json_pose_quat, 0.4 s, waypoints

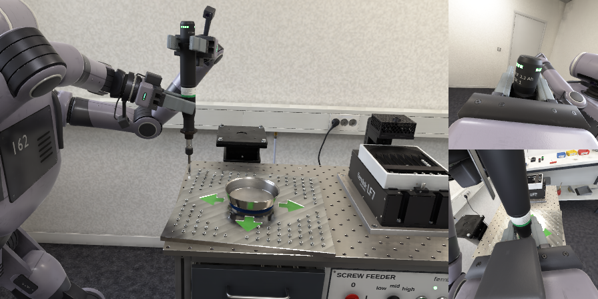R 479 110 291, 92 22 -32, 24 -97 2, 33. L 471 78 439, -23 -95 19, -97 24 0, 41. Camera 580 -783 526, -1 93 -36, 100 2 3
{"right": {"position": [0.479, 0.110, 0.291], "rotation": [0.062, -0.805, -0.103, -0.580], "gripper": 0.033}, "left": {"position": [0.471, 0.078, 0.439], "rotation": [0.606, 0.395, -0.500, 0.476], "gripper": 0.041}}

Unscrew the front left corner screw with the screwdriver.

{"right": {"position": [0.478, 0.110, 0.291], "rotation": [0.062, -0.806, -0.104, -0.580], "gripper": 0.023}, "left": {"position": [0.470, 0.077, 0.439], "rotation": [0.606, 0.394, -0.501, 0.476], "gripper": 0.065}}
